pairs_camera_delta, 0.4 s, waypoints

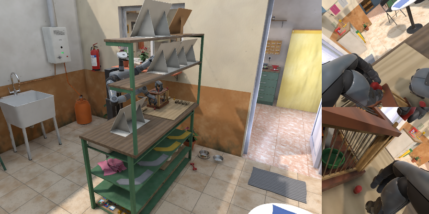R -98 -33 2473, 0 93 36, 100 0 1, 28, tips 17 25 123, 26 70 125, 6 70 124, -13 40 67. L -27 -194 2477, -1 94 35, -88 -17 44, 11, tips 17 -35 123, 25 -62 124, 6 -62 124, -13 -42 57. Base. Camera 1857, 0 -93 -36

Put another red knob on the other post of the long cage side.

R: thumb thumb_x=+0 thumb_y=+0 thumb_z=+0 index index_x=+0 index_y=+0 index_z=+0 middle middle_x=+0 middle_y=+0 middle_z=-1 ring ring_x=+0 ring_y=+0 ring_z=+0 | L: position x=-3 y=+8 z=+4 rotation rx=-0.8 ry=+0.2 rz=-0.4 grip=-11 thumb thumb_x=+1 thumb_y=-12 thumb_z=-4 index index_x=-1 index_y=+6 index_z=-2 middle middle_x=+0 middle_y=+7 middle_z=-3 ring ring_x=+0 ring_y=+0 ring_z=-1 | base forward=+0 left=+0 turn_left=+0.0
